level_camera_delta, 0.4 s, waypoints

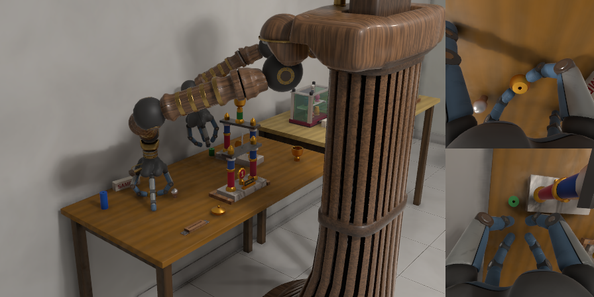R -87 897 2441, 24 96 15, 28 8 -96, 40, tips 0 -30 179, 30 0 179, 0 30 179, -30 0 179. L -301 994 2045, 0 100 1, -99 0 -15, 40, tips 0 31 162, 140 0 162, 0 -28 161, -139 0 163. Base. Camera 1713, 0 36 93, 100 1 0

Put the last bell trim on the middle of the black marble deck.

R500502504500500500499i500500500m500500499r500500500 L501488499500500500498t500500500i495500504m500502500r500500500 B500500500
